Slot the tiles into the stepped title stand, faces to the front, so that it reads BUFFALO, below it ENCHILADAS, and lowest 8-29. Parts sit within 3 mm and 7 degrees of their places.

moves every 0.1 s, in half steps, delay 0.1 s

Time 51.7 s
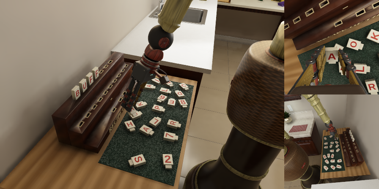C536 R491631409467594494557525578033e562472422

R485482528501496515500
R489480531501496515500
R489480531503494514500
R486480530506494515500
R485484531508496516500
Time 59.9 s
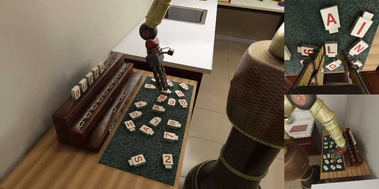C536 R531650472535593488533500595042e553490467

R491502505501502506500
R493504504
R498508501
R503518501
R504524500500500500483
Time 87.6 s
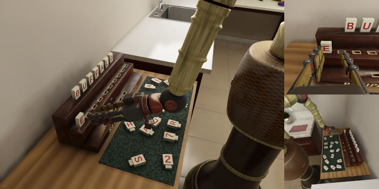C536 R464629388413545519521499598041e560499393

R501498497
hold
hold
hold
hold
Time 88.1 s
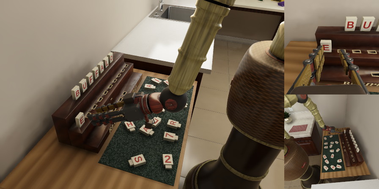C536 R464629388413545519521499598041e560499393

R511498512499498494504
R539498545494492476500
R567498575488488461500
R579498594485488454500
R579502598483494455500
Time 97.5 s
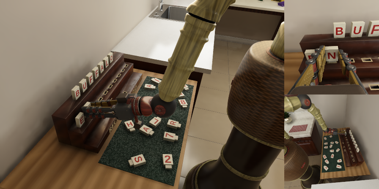C536 R456633398410534527529500596033e555511396

hold
hold
hold
hold
R503492501
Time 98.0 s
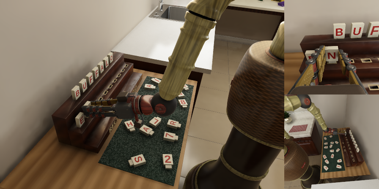C536 R456631398410534527529500596033e556509397

R505484502
R505480502
R503480501
hold
hold
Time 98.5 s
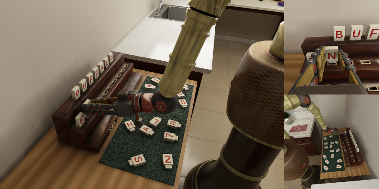C536 R456628398410534527529500596033e557506397

hold
hold
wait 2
R505494502
R505492502
hold
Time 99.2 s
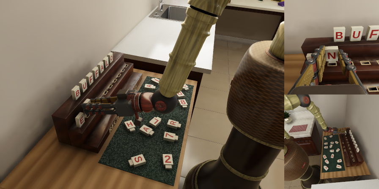C536 R456628398410534527529500596033e557506397

hold
hold
R502498499
R500500500
R500502500
R503504501
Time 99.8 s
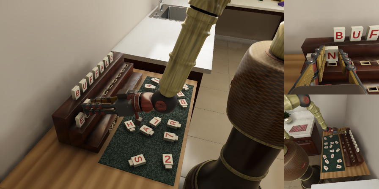C536 R456628398410534527529500596033e557506397

R503504501
R503504501
R503504501
R503504501
R503504501
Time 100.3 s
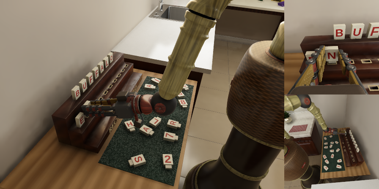C536 R456630398410534527529500596033e556509397

R503504501
R503504501
R503504501
R503504501
R503504501
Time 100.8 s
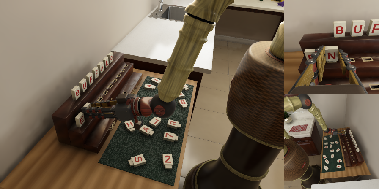C536 R456632398410534527529500596033e556511397

R503502501
R503500501
hold
hold
R503500501499500498510
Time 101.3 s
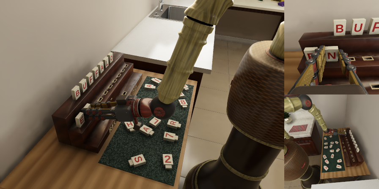C536 R456634398410534527529500596033e555512396

R503500501499500498509
hold
hold
R503494501
hold
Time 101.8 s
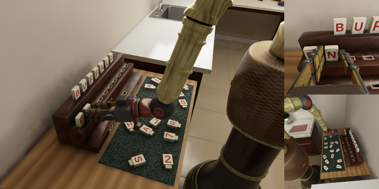C536 R456634398410535527529500596042e555512396

R516490496
R534482491
R556478500499496494500
R573478523498490479500
R584484553496488466500
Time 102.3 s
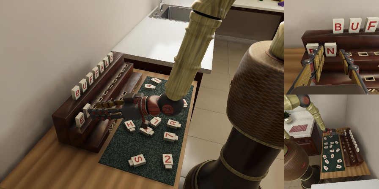C536 R464632397411538525527499596042e558507396

R594492575492490459500
R600502587489496454500
R600504592486500453500
R600506590484506457500
R599508593482510457500
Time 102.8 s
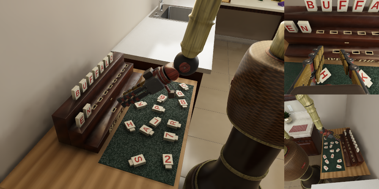C536 R489631418431571514521500598042e565482414

R599510593480514458500
R597512594478518458500
R591512587478522462500
R580510578481522469500
R571510566483520473500
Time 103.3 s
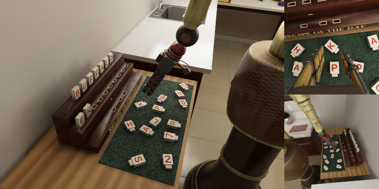C536 R514634442462592506536509593042e571470436

R574512572484524470500
R587514588488528465500
R595516599490530464500
R597522603489534463500
R593526600482540462500
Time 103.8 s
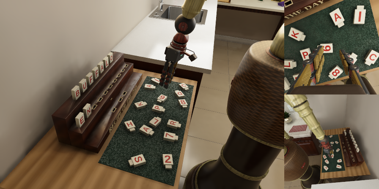C536 R535638463490600500560506580042e576469453

R592526594474546464500
R583526580471544470500
R570528565474540476500
R549528546479530482500
R530528527486520487500
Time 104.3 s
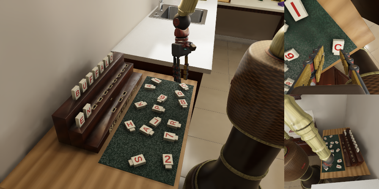C536 R556646485513596475586502551042e576478481

R515520512494510494500
hold
hold
R504496500
R504498503500500500500
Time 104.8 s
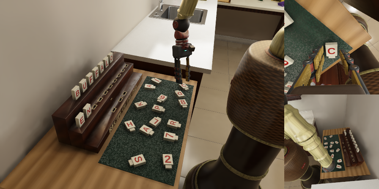C536 R558649487516594469589500546042e576484489

hold
Re505514493
R500502500500502500500
R502510499
R503520501
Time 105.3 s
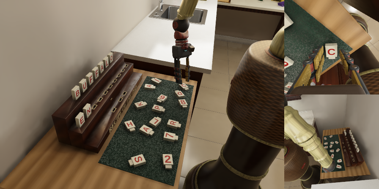C536 R558650488516594469589500545042e577485489

R503526501500500500483
R501516502
hold
hold
hold
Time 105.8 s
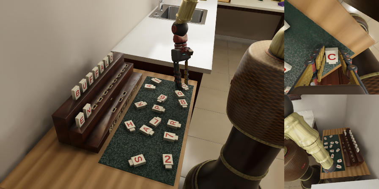C536 R558655488516594469589500545034e575489490

hold
hold
R503498501
R503492501
R504472500
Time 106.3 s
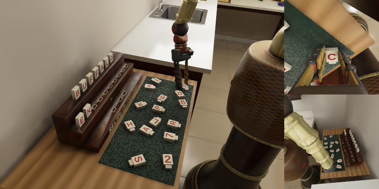C536 R558655488516594469589500545033e575489490

R498454496504498503500
R479448482512486510500
R459452461520472517500
R436456443528462524500
R421460431529456530500
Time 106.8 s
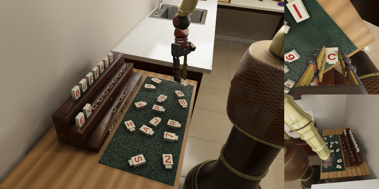C536 R552644482510598482582502557033e577478480

R413462426527458533500
R413464426523462535500
R412466427517466536500
R410470423511468537500
R407470422509472538500
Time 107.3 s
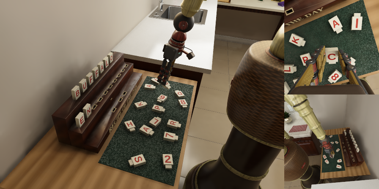C536 R527635462482598504555507583033e577468454

R406470421511474537500
R407472418515476537500
R408474420521478539500
R407476422523480540500
R406476425523484540500
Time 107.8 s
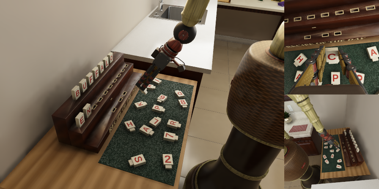C536 R501629440448585509531509595033e574469438

R405478428521488541500
R406480430521494543500e456564426
R405484428519498544500e453576423
R406488430517502545500
R418496444513506543500
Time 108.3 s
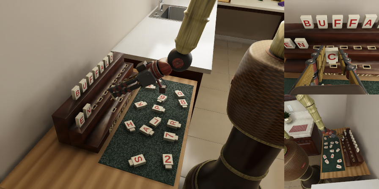C536 R475624419420557519523500597033e565482418

R433498459508508537500
R453506475504508525500
R472510490504506516500
R488506499
hold
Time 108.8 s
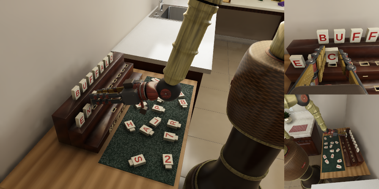C536 R460626410410535527529500596033e558502405

hold
hold
hold
R501498502
R501498502
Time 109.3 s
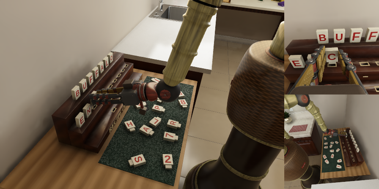C536 R460626410410535527529500596033e558503405

R501498502
hold
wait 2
R503498501
R504502500
R504504500
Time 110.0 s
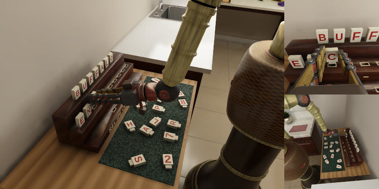C536 R460627411410535527529500596033e558503405

R504504500
R504504500
R504506500
R503506501
R503506501
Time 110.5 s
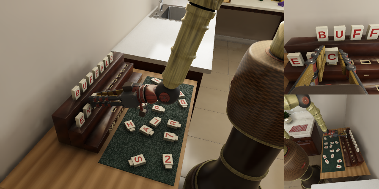C536 R460629410410535527529500596033e557505405

R503504501
R503504501
R501504502
R501506502
hold
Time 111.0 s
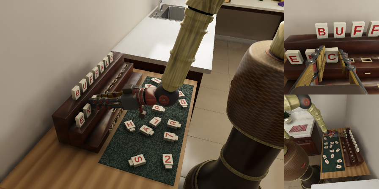C536 R460631410410535527529500596033e556508405

R503500501
hold
hold
R503496501500500500500
hold
hold
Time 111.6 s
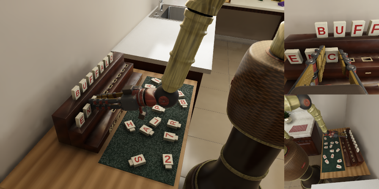C536 R460632410410534527529500596033e556509405

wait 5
R503496501500500500510
R503496501500500500508
hold
hold
hold
hold
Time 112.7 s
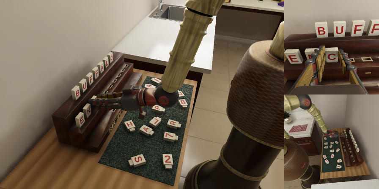C536 R460632410410535527529500596037e556508405

R504494500
R519490497
R537484489
R547480486491494491500
R548480488481488476500
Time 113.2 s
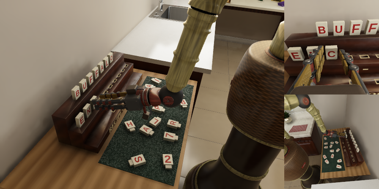C536 R465631409410536526528500596041e558506403

R546488496469488462500
R543500500458492450500
R539508502452500444500
R537512501451506442500
R533512503462510450500
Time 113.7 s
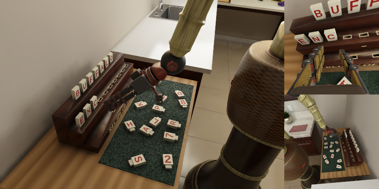C536 R476631408431573502528523593041e564485415

R524508508478514462500
R521508505486514469500
R517508502488514473500
R516506505489512474500
R511502503492510481500
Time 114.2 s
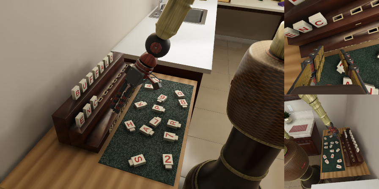C536 R481634408457590494547528584041e563479422

R505502502496508488500
R513506502497506490500
R514506501496504493500
R513502502496504493500
R511502503498506492500
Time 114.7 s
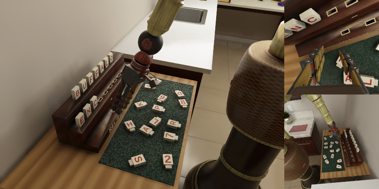C536 R483635408467594492555526579041e556476423

R510504506498506492500
R507504505498506492500
R506502503498506492500
R506500503496504493500
R508500503496504493500
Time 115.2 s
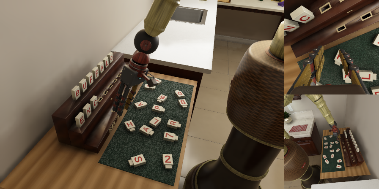C536 R484637409474596492561523576041e555477423

R508500503497506490500
R507500501498506492500
R507502501496504493500
R510506502494508489500
R515516503485522472500
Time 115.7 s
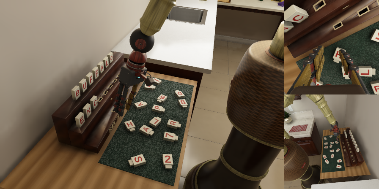C536 R485638409481598490566520572041e554479425

R521528505476536454500
R518534504472538451500
R515532503477534460500
R512528501483524473500
R509524500490514485500
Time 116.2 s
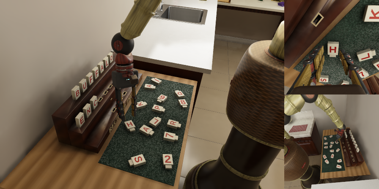C536 R489646410511595473588503546041e545492432

R506512499494506494500
R505502502
hold
hold
R503502501
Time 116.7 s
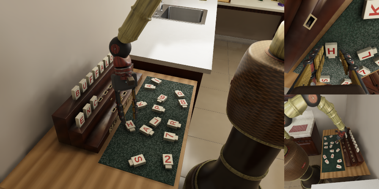C536 R490649410515594469590500543041e543498435

R502510499
R502520499
R503526501501500502484
R504516503
R503502501
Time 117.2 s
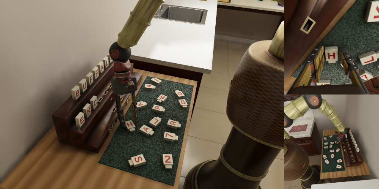C536 R490655410515594469590500543041e541502435

hold
hold
hold
hold
hold
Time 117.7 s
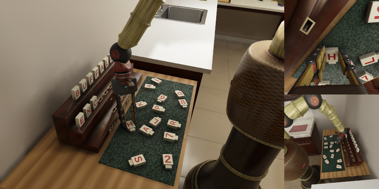C536 R490655410514594469590500543033e541502435

R503492501
R503472501
R503452501503498501500
R497446504512486514500
R494450506521474527500
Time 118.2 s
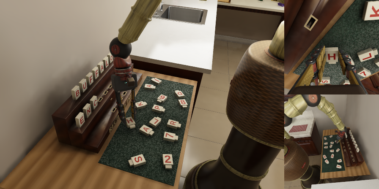C536 R490649411513595471590501544033e543498434

R489452508530464540500
R481454512535458549500
R475454513528460553500
R471452513520464555500
R479462507511472542500
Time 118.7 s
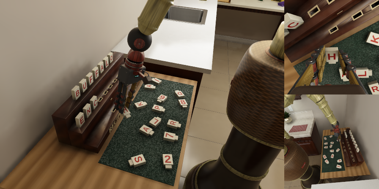C536 R484637414478597494566519573033e553480426

R487476505505482527500
R490486512505490518500
R492488511506492515500
R492484506507492517500
R494484506505492518500
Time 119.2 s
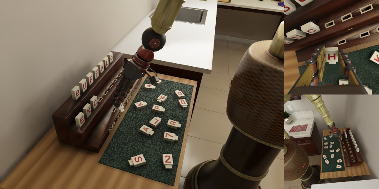C536 R480632415457590495549528583033e556475426

R496486505504492516500
R494486506504492516500
R486482507513490525500
R477476512527488538500
R471472518539488547500
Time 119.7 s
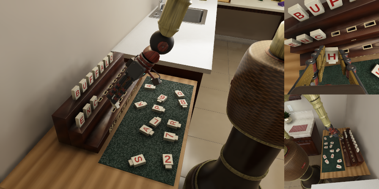C536 R476629417441580498535529589033e557474426

R468474521546494553500
R466478520549500553500
R469486519543506547500
R473496514533508537500
R481506510522508525500
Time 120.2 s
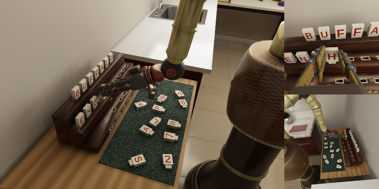C536 R466624422413545520525505597033e551488415

R489508508513506516500
R496504505
hold
hold
hold
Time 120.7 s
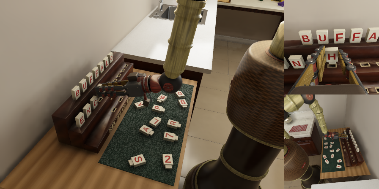C536 R464626423410534527528500596033e548499411

hold
hold
hold
R504496500
hold
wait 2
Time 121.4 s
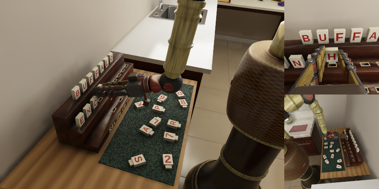C536 R464626423410534527528500596033e548499411

hold
R503500501
R504504500
R504508500
R503506501
R503506501
